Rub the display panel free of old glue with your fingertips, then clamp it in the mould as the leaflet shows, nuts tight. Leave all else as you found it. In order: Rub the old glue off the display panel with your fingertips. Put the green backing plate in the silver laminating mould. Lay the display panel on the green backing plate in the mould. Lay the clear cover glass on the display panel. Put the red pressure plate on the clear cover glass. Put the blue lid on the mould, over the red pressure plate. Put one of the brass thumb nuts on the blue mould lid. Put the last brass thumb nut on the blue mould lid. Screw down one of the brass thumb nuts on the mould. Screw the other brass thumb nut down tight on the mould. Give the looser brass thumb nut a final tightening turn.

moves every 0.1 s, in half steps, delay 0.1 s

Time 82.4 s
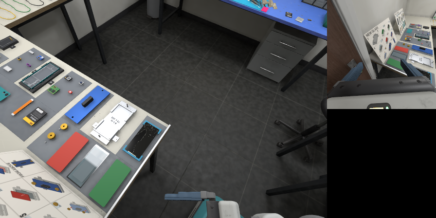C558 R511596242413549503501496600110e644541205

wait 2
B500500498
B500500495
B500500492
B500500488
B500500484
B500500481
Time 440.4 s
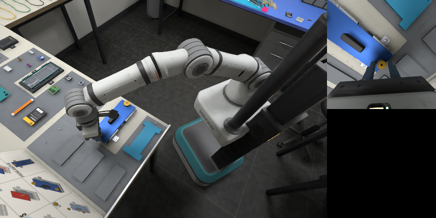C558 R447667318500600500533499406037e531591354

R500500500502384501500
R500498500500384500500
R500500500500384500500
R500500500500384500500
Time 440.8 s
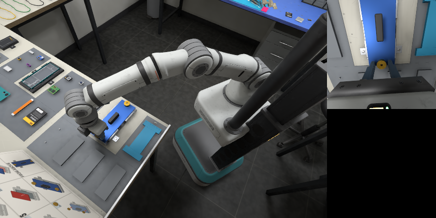C558 R447667318500600500591500460037e531592354

R502500501500384500500
R500498500500384500500
R499500502500384500500
R500500500500384500500
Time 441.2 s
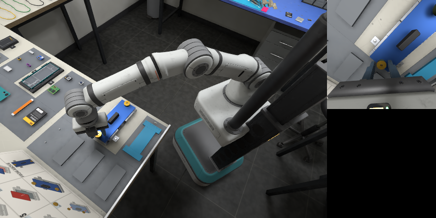C558 R447667318500600500592500539037e531592354

R500500500500384500500
R500498500499384502500
R500500500499384502500
R502500501500384500500
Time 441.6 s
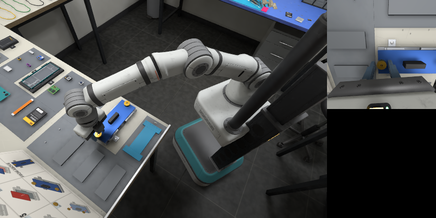C558 R447667318500600500535500594037e531591354

R500500500500398500500
R500498500500438500500
R500498500
hold
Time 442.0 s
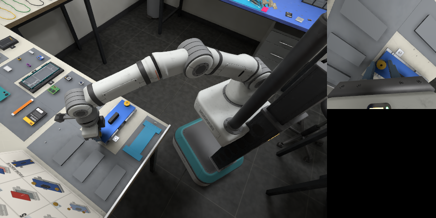C558 R447667318500600500478500598037e531591354

hold
hold
R500500500500500500463
hold
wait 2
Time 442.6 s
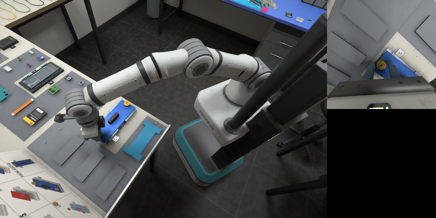C558 R447667318500600500478500598033e531591354

hold
hold
R500498500500502500500
R500500500500532500500
R500500500500576500500
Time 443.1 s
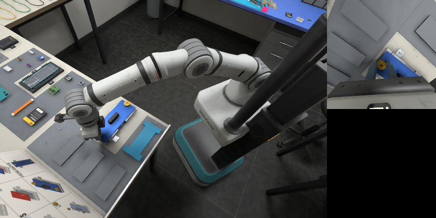C558 R447667318500600500480500598026e531591354

R500500500500606500500
R500500500500614500500
R500500500500616500500
R500500500500616500500
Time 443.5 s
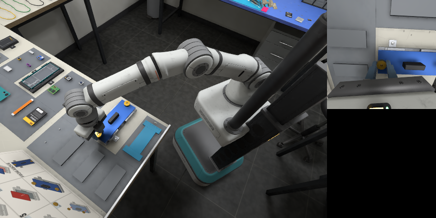C558 R447667318500600500550500587026e531591354

R500500500500616500500
R500500500500616500500
R500500500500594500500
R500500500500566500500
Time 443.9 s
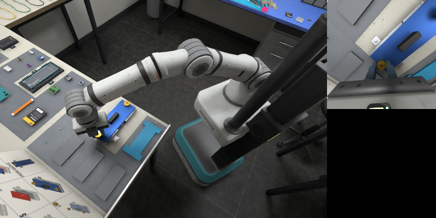C558 R447667318500600500597500524026e531591354

R500500500500546500500
R498500499498538499500
R498500499498538499500
R498500499500540500500
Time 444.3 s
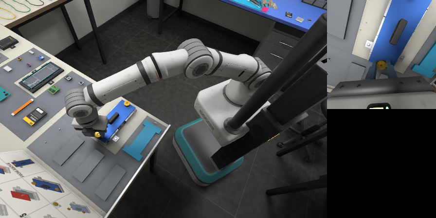C558 R447667318500600500600500492026e531591354

R498500499500560500500
R498500499500588500500
R498500499500608500500
R498500499500614500500
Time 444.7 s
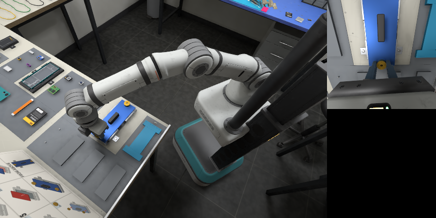C558 R447667318500600500584500446026e531592354

R498500499500616500500
R498500499499616502500
R498500499499616502500
R498500499500616500500
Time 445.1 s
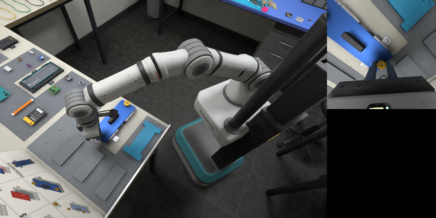C558 R447667318500600500519500402026e531591354

R498500499498616499500
R498500499500616500500
R497500501499616502500
R497500501499616502500
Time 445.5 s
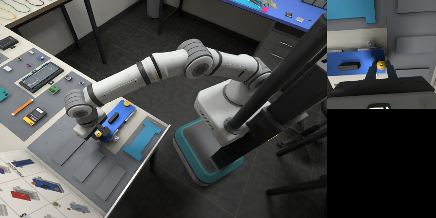C558 R447667318500600500442500419026e531592354

R497500501500616500500
R497500501500614500500
R499500502499584502500
R499500502499540502500
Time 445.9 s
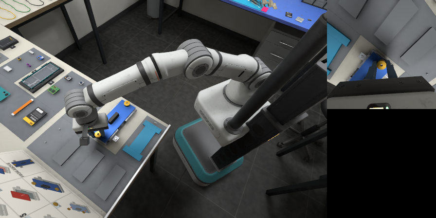C558 R447667318500600500401500484026e531592354

R499500502500510500500
hold
hold
R499500502500500500511
hold
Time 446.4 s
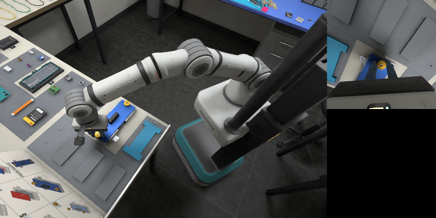C558 R447667318500600500400500494026e531591354

hold
hold
R501500498500498500500
R500500500500466500500
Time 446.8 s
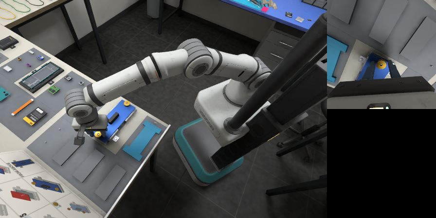C558 R447667318500600500400500494037e531591354

R500500500500424500500
R500500500502394501500
R500500500502386501500
R500500500500384500500
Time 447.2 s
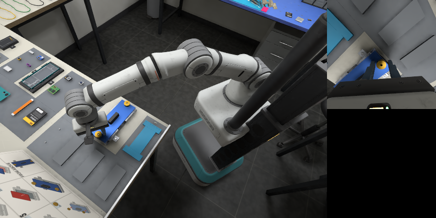C558 R447668318500600500412500452037e531592354

R500500500500384500500
R500498500500384500500
R501498498500384500500
R500498500500384500500
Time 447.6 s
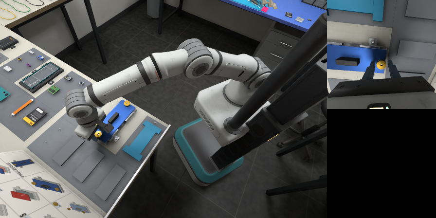C558 R447668318500600500474500403037e531591354

R499500502502384501500
R500500500502384501500
R500500500500384500500
R500500500501384498500
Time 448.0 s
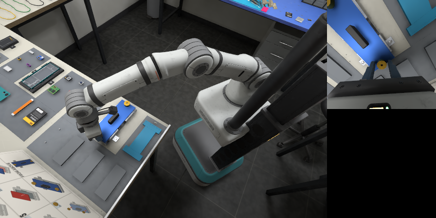C558 R447667318499600500552500415037e531591354

R500500500500384500500
R501500498502384501500
R502500501502384501500
R500500500500384500500
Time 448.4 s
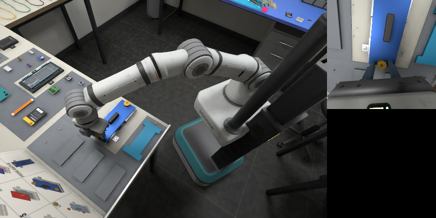C558 R447668318500600500598500479037e531591354

R499500502500384500500
R499498502500384500500
R500498500502384501500
R500500500500384500500
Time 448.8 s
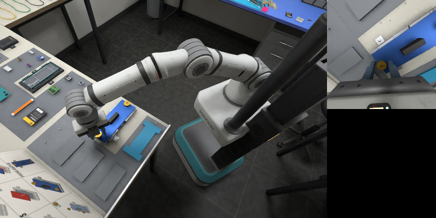C558 R447668318500600500582500557037e531591354

R501500498500384500500
R500500500500384500500
R500500500502386501500
R500500500500416500500
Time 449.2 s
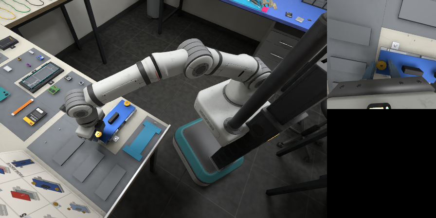C558 R447667318500600500515500599037e531591354

R500500500500460500500
hold
hold
R502498501500500500463
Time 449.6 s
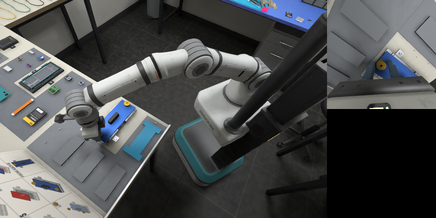C558 R447668318500600500478500597037e531592354

hold
hold
hold
hold
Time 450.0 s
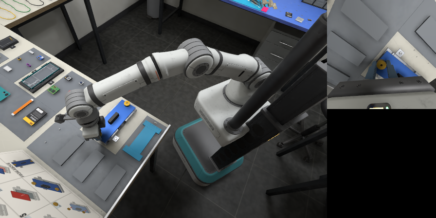C558 R447667318500600500478500597027e531591354

hold
R498500499500502500500
R498500499500534500500
R500498500500578500500
R500498500500608500500
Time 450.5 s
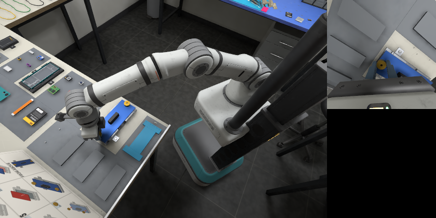C558 R447667318500600500492500600027e531591354

R500498500500616500500
R500498500500618500500
R500498500499618502500
R500498500499618502500
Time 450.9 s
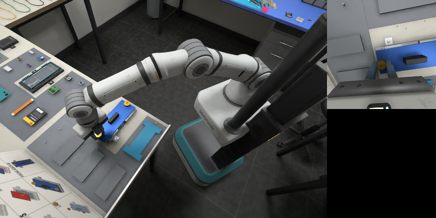C558 R447667318500600500567500574027e531592354

R500498500500618500500
R500498500498618499500
R500498500497616501500
R500498500499596502500
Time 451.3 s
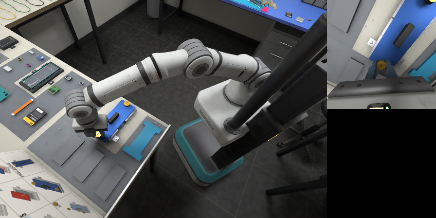C558 R447668318500600500600500501027e531592354

R500498500500566500500
R500498500500546500500
R500498500500540500500
R500498500500538500500
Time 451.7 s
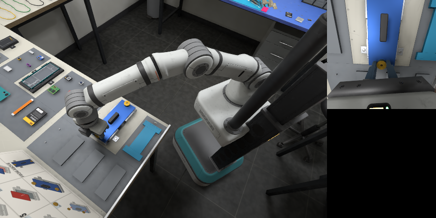C558 R447668318500600500590500457027e531591354

R500498500500538500500
R500498500500560500500
R500498500500590500500
R500498500499610502500
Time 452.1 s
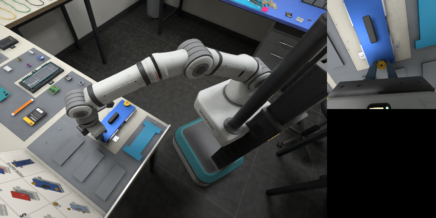C558 R447668318500600500568500427027e531592354

R500500500499616502500
R500500500500602500500
R500498500500580500500
R500498500500564500500
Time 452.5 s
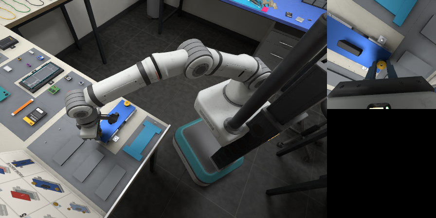C558 R447668318500600501501501400027e531592354

R500498500499560502500
R500498500499560502500
R500498500498560499500
R500498500498558499500
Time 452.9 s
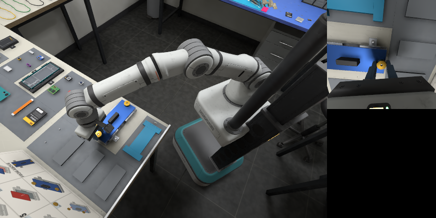C558 R447668318500600501460500408027e531591354

R500498500500558500500
R500498500500560500500
R501498498500560500500
R501498498500550500500
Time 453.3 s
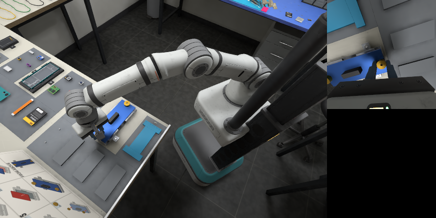C558 R447668318500600500426500432027e531592354

R500500500500498500500
hold
hold
hold
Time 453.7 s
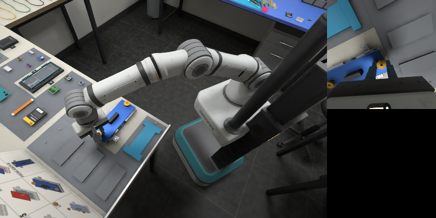C558 R447668318500600501423500436026e531592354

hold
R500500500500516500500
R500500500500534500500
R500500500500544500500
R500500500500544500500
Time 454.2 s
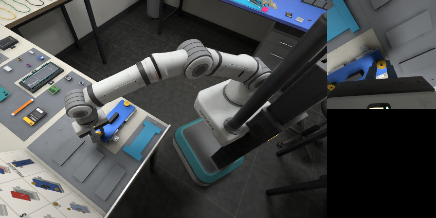C558 R447668318500600501417501444026e531592354

R500500500500544500500
R500500500500546500500
R500500500500546500500
R500500500499546502500
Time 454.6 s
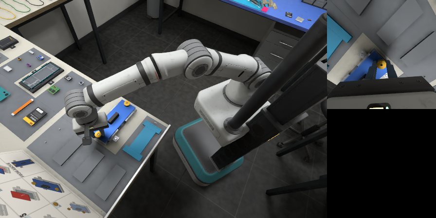C558 R447668318500600501404501471027e531592354

R500500500499546502500
R500500500500546500500
R500500500500546500500
R500500500500546500500
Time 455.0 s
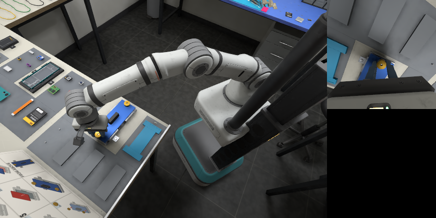C558 R447668318500600500400500502027e531592354

R498500499500546500500
R498500499500544500500
R498500499500528500500
R498500499499512502500
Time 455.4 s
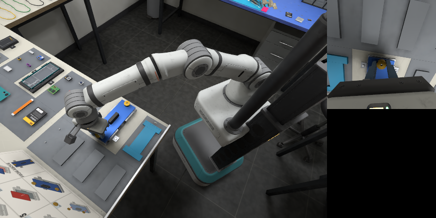C558 R447668318501600500405500532028e531592354

hold
hold
R499498502500516500500
R499498502500528500500
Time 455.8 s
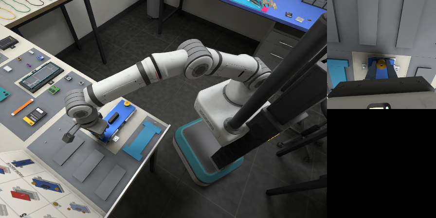C558 R447668318500600500407500537027e531592354

R500498500500524500500
R498498499
hold
hold
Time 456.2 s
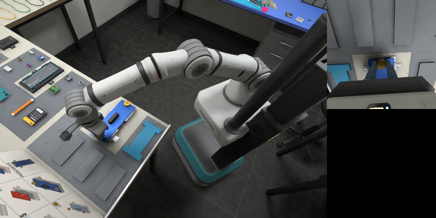C558 R447668318501600500413500549027e531592354

R498500499499516502500
R498500499499528502500
R498500499500526500500
hold
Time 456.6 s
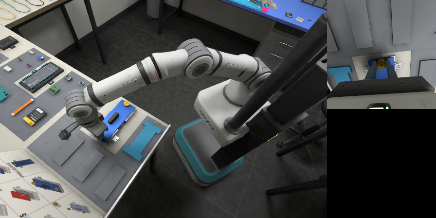C558 R447668318500600500418500557027e531592354

hold
hold
R499498502500500500512
hold
hold
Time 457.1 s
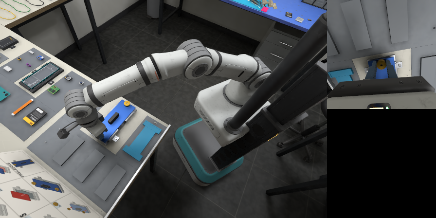C558 R447668318501600500421500561027e531592354

R500500500
hold
hold
R502492501499476502500
R503478503499432502500
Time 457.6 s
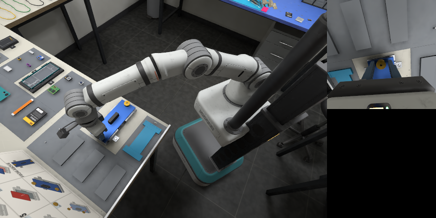C558 R447668318501600500421500561039e531592354

R506466508500396500500
R507466513500382500500
R512476523500382500500
R522486536500382500500
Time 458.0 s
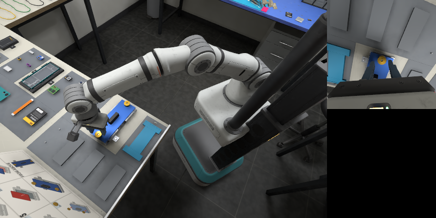C558 R448662320500600500400500504039e533588355

R531496548500380500500
R532498552500380500500
R532498552500380500500
R530500551500382500500
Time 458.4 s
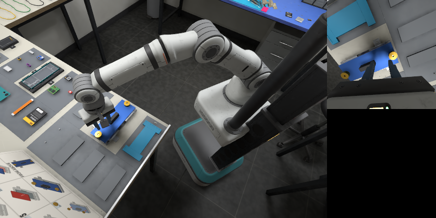C558 R453661328500600499430499429039e537578360

R530500551502382501500
R532500550502382501500
R532498550502380501500
R532498552500380500500
